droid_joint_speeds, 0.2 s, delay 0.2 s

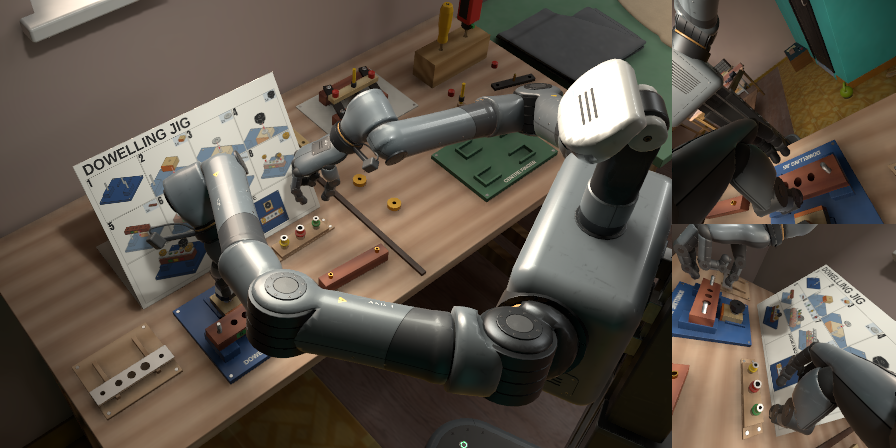R joints 33 54 -39 122 45 -70 32, 559 -122 108, 0 0 -100, 88 48 0, 14, tips 17 25 124, 25 67 125, 6 44 75, -13 40 67. L joints 87 40 -88 72 121 -108 -141, 554 156 109, 0 1 -100, 98 -18 0, 47, tips 17 -15 124, 26 -78 125, 6 -79 125, -13 -41 65. Torso joints 656. Base. Camera 55 770 1226, 29 -58 -76, -89 -46 1

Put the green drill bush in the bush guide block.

[-0.03, 0.00, -0.02, -0.01, -0.03, 0.03, 0.00, 0.86, 0.000, 0.000, 0.000, 0.000, 0.000, 0.000, 0.000, 0.000, 0.000, 0.000, 0.000, 0.000, -0.10, 0.22, 0.08, -0.11, 0.30, 0.33, 0.76, 0.51, 0.000, 0.000, 0.000, 0.000, 0.000, 0.000, 0.000, 0.000, 0.000, 0.000, 0.000, 0.000, 0.000, 0.000, 0.000, 0.00]
